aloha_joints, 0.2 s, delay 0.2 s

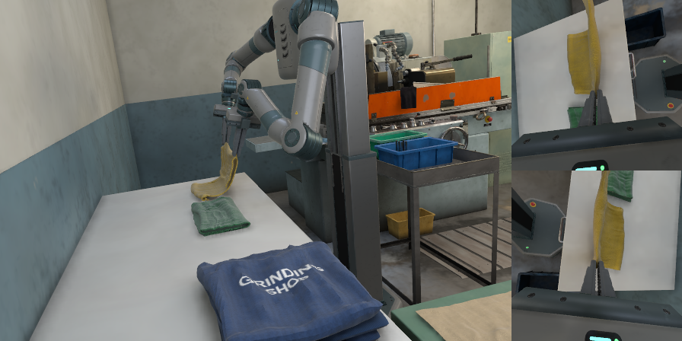R joints 51 74 -96 142 -145 52 -9, 356 -267 1004, 26 31 -92, 97 -4 26, 6. L joints 17 21 -59 138 21 -103 163, 358 5 999, 26 -31 -92, -97 -4 -26, 4. Torso joints 940. Base. Camera 612 1535 1287, -20 -95 -23, -97 23 -11
[0.304, 0.370, -1.036, 2.408, 0.363, -1.795, 2.843, 0.03, 0.893, 1.296, -1.684, 2.479, -2.529, 0.914, -0.161, 0.04, 0.940, 0.000, 0.000, 0.000]

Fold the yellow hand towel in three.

[0.228, 0.358, -1.013, 2.393, 0.316, -1.782, 2.785, 0.00, 0.851, 1.284, -1.703, 2.461, -2.577, 0.899, -0.140, 0.06, 0.941, 0.000, 0.000, 0.000]
